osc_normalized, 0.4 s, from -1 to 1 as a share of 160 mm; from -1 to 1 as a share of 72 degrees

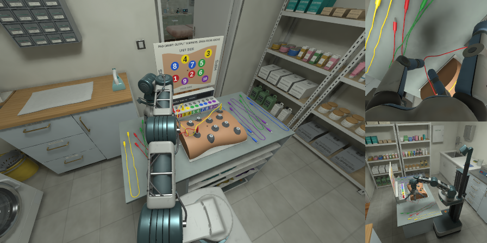R 548 69 1016, 0 -1 -100, -14 -99 1, 19, tips 0 -19 157, 124 0 138, 0 19 158, -124 0 138. Base. Camera 15 133 1567, 65 -27 -71, -38 -93 0

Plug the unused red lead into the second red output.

[-0.032, 0.658, -0.210, 0.002, 0.003, 0.314, 0.77, 0.000, 0.000, 0.000, 0.000, 0.000, 0.000, 0.000, 0.000, 0.000, 0.000, 0.000, 0.000, 0.000, 0.000, 0.000]
